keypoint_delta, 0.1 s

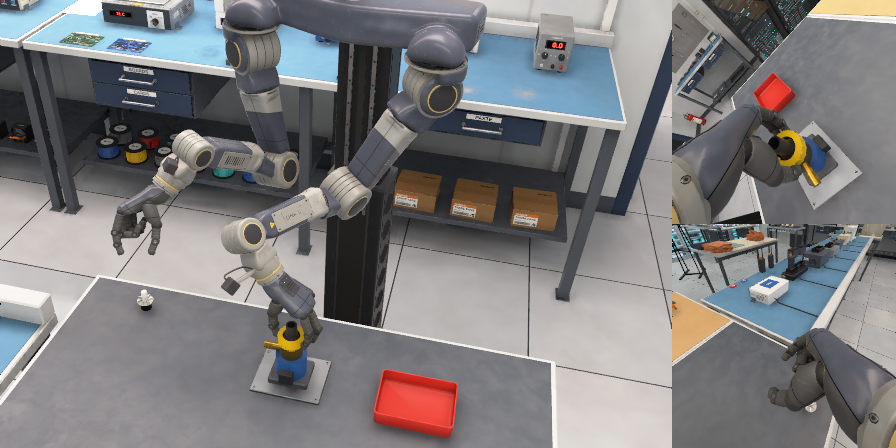R -381 924 1140, 1 82 -57, -100 0 -2, 31, tips 15 15 124, 15 78 126, 6 44 74, -10 40 66, -22 39 60. L -51 1042 1017, -1 100 -1, -92 0 40, 50, tips 17 -13 124, 24 -78 125, 6 -78 125, -10 -43 56, -22 -42 51. Base. Camera 1167, 2 60 80, 100 -4 0

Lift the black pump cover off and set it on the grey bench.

R500500501505499500496499499t500499500i500500500m500500500r499500500l500499500 L500497500509500476491500529t500482497i498511498m500510498r500500500l501501501 B500500500
